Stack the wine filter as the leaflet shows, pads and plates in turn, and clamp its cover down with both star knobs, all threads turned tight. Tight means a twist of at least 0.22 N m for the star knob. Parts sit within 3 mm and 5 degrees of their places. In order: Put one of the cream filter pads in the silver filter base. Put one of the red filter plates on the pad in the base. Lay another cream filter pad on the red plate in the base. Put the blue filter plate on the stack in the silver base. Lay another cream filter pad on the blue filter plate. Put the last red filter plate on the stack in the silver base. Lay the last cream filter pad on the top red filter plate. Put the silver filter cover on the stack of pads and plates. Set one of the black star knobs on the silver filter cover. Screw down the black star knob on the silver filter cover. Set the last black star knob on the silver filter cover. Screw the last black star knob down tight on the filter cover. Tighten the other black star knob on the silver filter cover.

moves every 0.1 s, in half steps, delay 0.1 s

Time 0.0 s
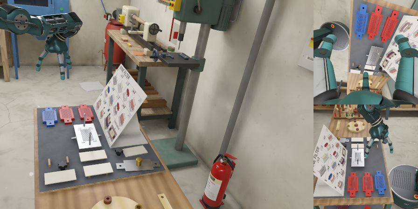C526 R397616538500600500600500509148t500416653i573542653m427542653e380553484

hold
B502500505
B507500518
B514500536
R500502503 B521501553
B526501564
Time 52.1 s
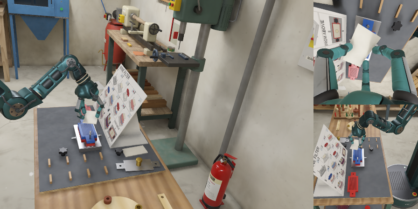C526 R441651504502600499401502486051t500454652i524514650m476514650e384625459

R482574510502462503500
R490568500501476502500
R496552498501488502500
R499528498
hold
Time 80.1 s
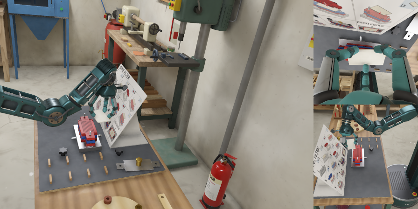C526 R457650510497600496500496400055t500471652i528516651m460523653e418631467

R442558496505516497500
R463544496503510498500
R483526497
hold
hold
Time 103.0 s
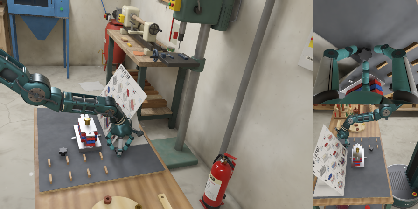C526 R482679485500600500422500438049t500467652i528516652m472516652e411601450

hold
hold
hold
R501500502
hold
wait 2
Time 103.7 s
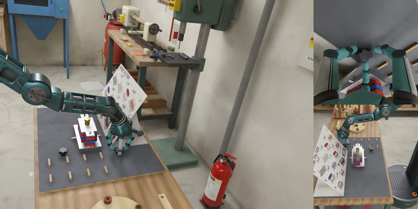C526 R483679486500600500422500438049t500467652i528516652m472516652e411601450

Rt500505500i496498500m504498500
Rt500510500i491495500m509495500
Rt500511500i490494500m510494500
Rt500511500i490494500m510494500
Rt500503500i498499500m502499500
Rt500504497i494496496m506496496
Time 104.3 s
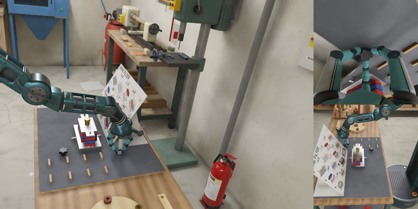C526 R483679486500600500422500438031t500477653i521512654m479512654e411601450

Rt500509495i487493493m513493493
R500502500t500512494i483491491m516491491
hold
Ri485491492
hold
hold
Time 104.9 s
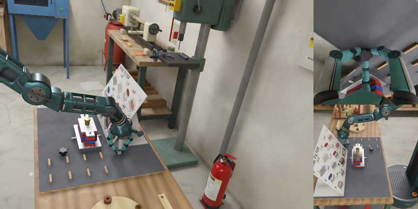C526 R483680485500600500422500438029t500477652i520512652m480512652e411601450

R499472498
R497442495501496502500
R483414485501482502500
R462400480502466503500
R436396491501450502500
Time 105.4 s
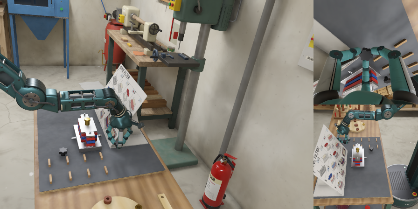C526 R480667484500600500427500432029t500477652i520512652m480512652e407605448

R415402510498438501500
R402420524498428501500
R400440528498426501500
R409476526498432501500
R425510522500444500500
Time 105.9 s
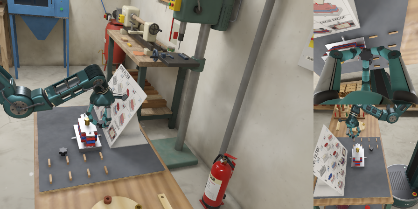C526 R458646487501600500475500403029t500477652i520512652m480512652e398612445

R450534515501462502500
R471542508499478503500
R488530504
R497514502
hold
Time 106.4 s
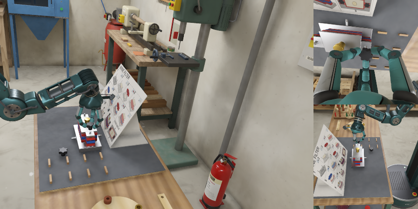C526 R449653490500600499499499400029t500477652i520512652m480512652e392616445

hold
hold
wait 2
R502504499
R502510499
R501514497503500501500
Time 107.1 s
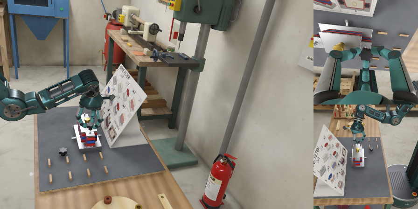C526 R449654490500600499498499400029t500477652i520512652m480512652e392616445

R502514499
R500514500500500500500
R500512500
R500510500
R500506500500506500500
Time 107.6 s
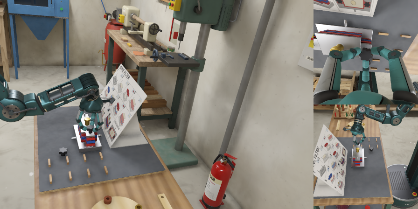C526 R449657489500600500499500400029t500477652i520512652m480512652e392616444

R500504500500540500500
R500502500500578500500
R500502500500600500500
R500500500500598500500
R500500500501564497500
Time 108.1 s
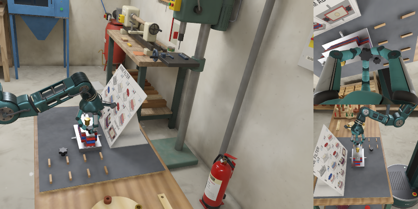C526 R449658489499600500447500415029t500478652i520511652m480512652e386619444

hold
R500500500500504500500
hold
hold
Rt500506498i493495497m507495497
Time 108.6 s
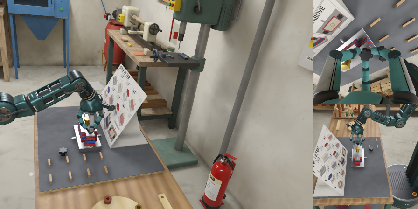C526 R449658489500600500432500427030t500477652i520512652m480512652e383620444

Rt500499500i499500500m501500500
Ri501500500m499500500
Rt500499500i501501500m499501500
Rt500498500i501501500m499501500
Rt500497500i502501500m498501500
Rt500493500i506503500m494503500
hold
Rt500496500
hold
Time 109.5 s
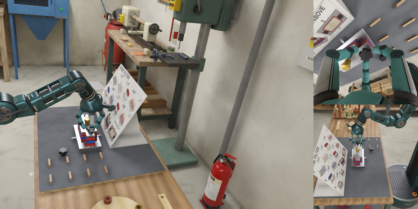C526 R449658489500600500432500427044t500469652i526515652m474515652e383620444

R499500498t500499500
R494498495
R494498485
R503498469i501500500
R506498459
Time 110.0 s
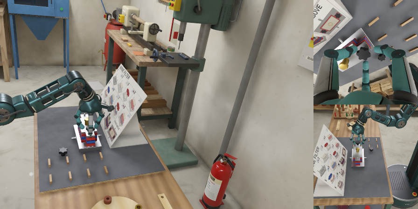C526 R448658487500600500432500427048t500467652i528516652m472516652e382621443

R497500456
R478502462
R464502469
R457500483t500504499
R451500502t500506499
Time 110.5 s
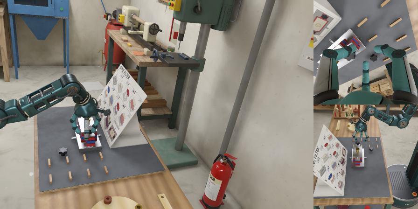C526 R446657478501600500432501427051t500464653i528516652m472516652e378623438

R453500523
R466502538
R487502545t500498501
R506502544t500497501
R521500537t500496501
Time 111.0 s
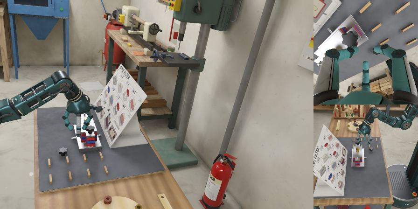C526 R438658484500600500432500427046t500472651i528516652m472516652e373624438

R534500528
R542500515t500493502
R546500500t500493501
R542500480t500495501
R532500466
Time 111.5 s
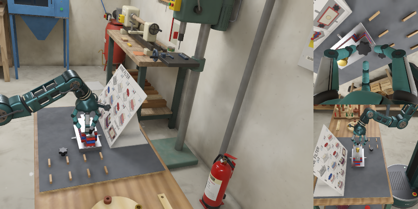C526 R446658489500600500432500426051t500464653i528516652m472516652e380622443

R514500461t500501500
R497500461t500503499
R481500465t500504499
R468500471t500506499
R458500485t500506499
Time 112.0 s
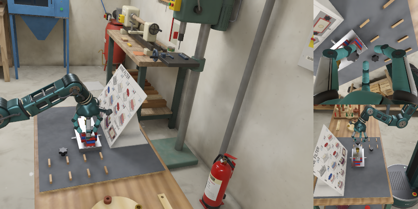C526 R447658479501600500432501427052t500462653i528516652m472516652e380622439

R450500501t500507498
R452500521t500505499
R466502538
R486502546t500498501
R505502545t500497501
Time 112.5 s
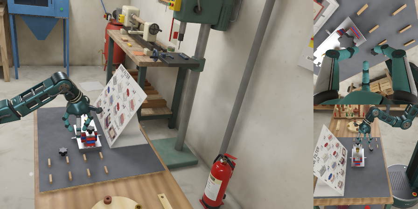C526 R438658482500600500432500427046t500471651i528516652m472516652e373624437

R521500537t500495501
R534500528t500494501
R542500515t500493501
R546500500t500494502
R542500480t500496501
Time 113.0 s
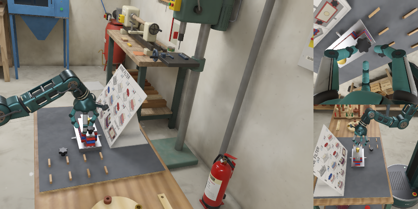C526 R443658489500600500432500426049t500467652i528516652m472516652e379622442

R532500466t500499501
R513498459t500501500
R496498459t500502499
R481500465t500504499
R469502473t500505499
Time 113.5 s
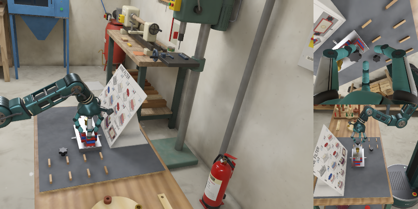C526 R448658481500600500432500427052t500463653i528516652m472516652e381622440

R458502485t500506499
R450502501t500507498
R450500522t500507498
R464500539t500501500
R484500547
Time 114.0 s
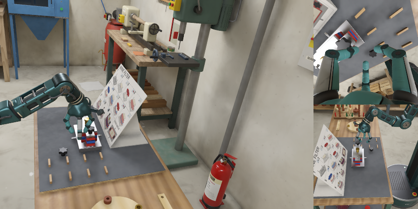C526 R439658479500600500432501427046t500472651i528516652m472516652e373624437

R505502545t500497501
R522500536t500496501
R534500525t500493502
R542500512t500493502
R545500498t500494501
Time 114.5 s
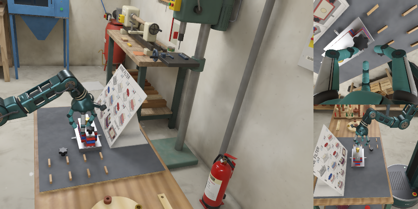C526 R441658489500600500432500426047t500470652i528516652m472516652e377623441

R542500481t500496501
R532500466
R516500460t500501500
R499500460t500502499
R481500465t500504499
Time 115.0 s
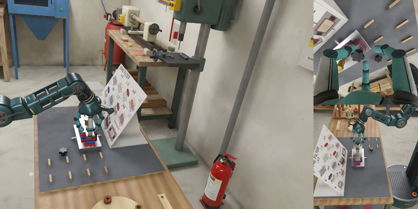C526 R449658483500600501432500427052t500463653i528516652m472516652e382621441

R468500471t500506499
R458500485t500506499
R450502501t500507498
R450502522t500507498
R463500538t500501500
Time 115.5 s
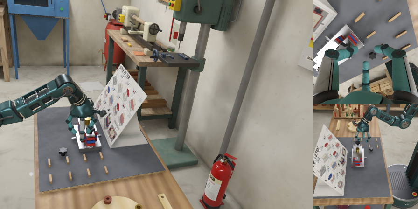C526 R441658478500600500431500427046t500471651i528516652m472516652e375624437

R484500547t500498501
R505502545t500496501
R521502537t500497501
R533500526t500494502
R541500513t500493502
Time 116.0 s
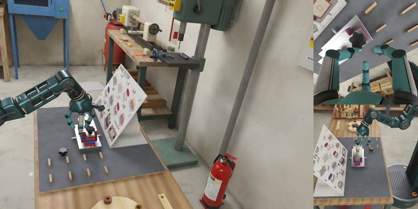C526 R439658488500600500432500426046t500472651i528516652m472516652e375623440

R545500498t500494501
R539500490t500496501
R522498490
hold
Rt500502499
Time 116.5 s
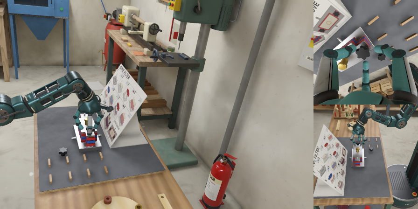C526 R447658488500600500432500427051t500464653i528516652m472516652e381621443

R498500501t500503499
R503502493
R510502479
R508500463t500503499
R499500457
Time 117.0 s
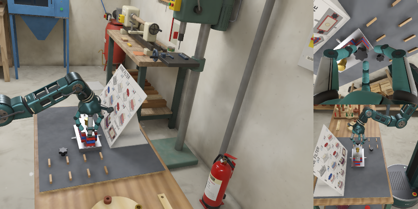C526 R449658485500600500432500427050t500465653i528516652m472516652e382621442

R483500461t500505499
R467500469t500506499
R457500483t500507499
R451500502
R454500522
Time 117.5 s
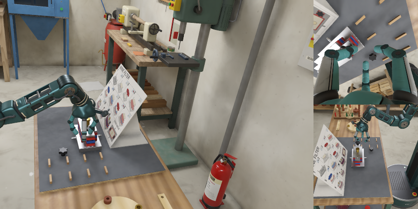C526 R443658477500600500431501427047t500470652i528516652m472516652e376624437

R467502537
R486502543t500497501
R505502543t500496501
R521500537t500494501
R535500529
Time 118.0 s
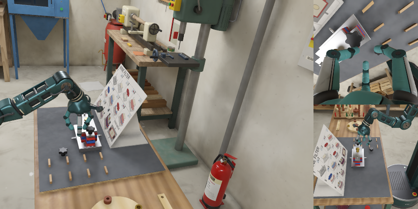C526 R438658486500600500432500426045t500473651i528516652m472516652e374624439

R542500515t500493501
R545500498t500494501
R542498480t500495501
R532498466t500498501
R514500461
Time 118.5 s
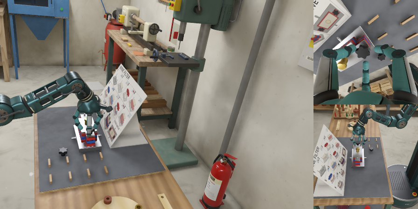C526 R448658487500600500432500426051t500464653i528516652m472516652e381621443

R497500461t500503500
R482500464t500505499
R468500471t500507498
R457500483t500507498
R450500501t500507498
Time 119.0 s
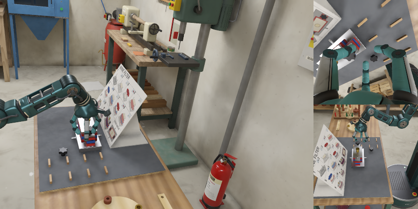C526 R446658478501600500432501427051t500464653i528516652m472516652e378623438

R452500521t500505499
R466502538
R486502546t500498501
R506502544t500496501
R522500536
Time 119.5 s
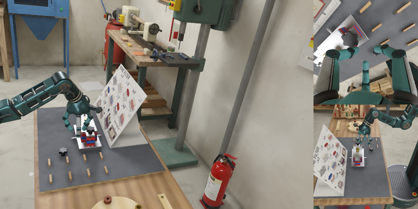C526 R437658484500600500432500427045t500473651i528516652m472516652e373624438

R534500528t500493502
R542500515t500492502
R545500498t500493502
R542496490
R533492492
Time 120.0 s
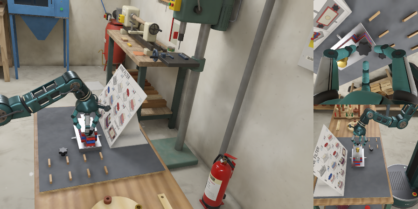C526 R446659489500600500432500426051t500464653i528516652m472516652e380622443

R520492498t500502499
R508496502t500503499
hold
hold
hold
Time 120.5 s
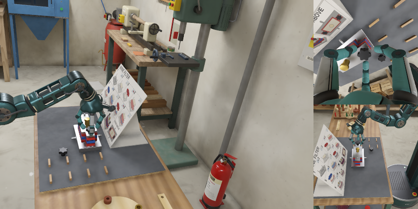C526 R450657488500600500432500427049t500467652i528516652m472516652e383620444

R498478497497494499500
R497456495495486496500
R493446493488468489500
R486452487480450485500
R485458486476436483500
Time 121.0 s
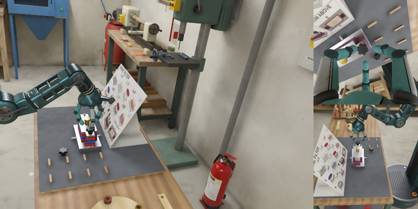C526 R449649487505600494444498417049t500467652i528516652m472516652e384620444

R488464486475430481500
R491472487474426479500
R491480487474426477500
R490488490474428477500
R490496490474428477500
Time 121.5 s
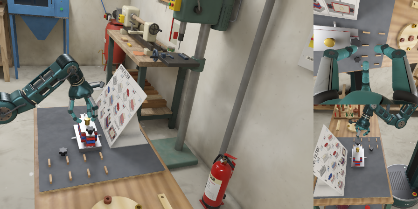C526 R446642483532593484502482402049t500467652i528516652m472516652e382620445

R490504492472428478500
R487512492472428478500
R485518493472428478500
R483522493472428478500
R483526493471428479500
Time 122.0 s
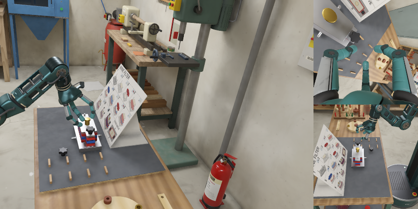C526 R444644481558581492552455427049t500467652i528516652m472516652e375624441

R481528494471428479500
R482528495472428478500
R484524494472426478500
R485520496472426478500
R485518496472426480500
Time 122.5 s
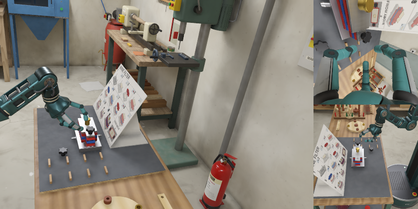C526 R440650480571569516570431483049t500467652i528516652m472516652e364627434

R486516497472428480500
R488514496472428480500
R487514495472426480500
R485512493471426483500
R487512492470426484500
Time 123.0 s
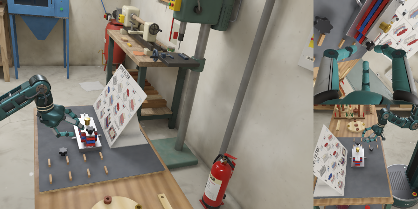C526 R436654480562564545549424542049t500467652i528516652m472516652e357627429

R488512489469428483500
R489512488469428483500
R492508488469426483500
R494506492470426484500
R493508493470428484500
